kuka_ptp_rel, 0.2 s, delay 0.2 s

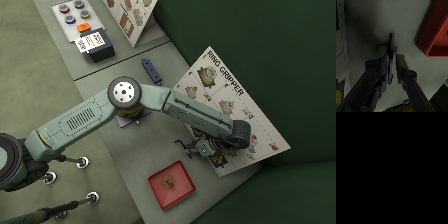R joints -15 103 101 65 -121 -109 23, 735 -159 29, -43 13 -89, -87 -31 37, 12. Torso joints 617. Base. Camera 537 -190 760, 24 27 -93, 90 -42 11

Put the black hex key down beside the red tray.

PTP_REL {A1 -0.06, A2 0.52, A3 -0.56, A4 -0.15, A5 -0.25, A6 -0.75, A7 -0.12}
GRIP(26.8)
